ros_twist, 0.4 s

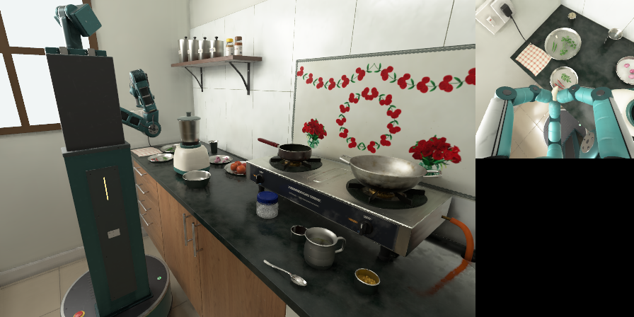R 262 -325 371, 48 -38 -79, -88 -23 -42, 6, tips 0 -13 136, 11 6 136, -8 4 135. Base. Camera -1242 116 503, 77 -57 -30, -60 -80 0

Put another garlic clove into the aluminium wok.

twist: {linear: {x: 0.000, y: 0.000, z: 0.000}, angular: {x: 0.00, y: 0.00, z: 0.00}}
gripper: {position: 0.000}
thumb: {thumb_x: 0.000, thumb_y: 0.000, thumb_z: 0.000}
index: {index_x: 0.000, index_y: 0.000, index_z: 0.000}
middle: {middle_x: 0.000, middle_y: 0.000, middle_z: 0.000}
cmd_vel: {linear: {x: -0.324, y: 0.000}, angular: {z: 0.006}}
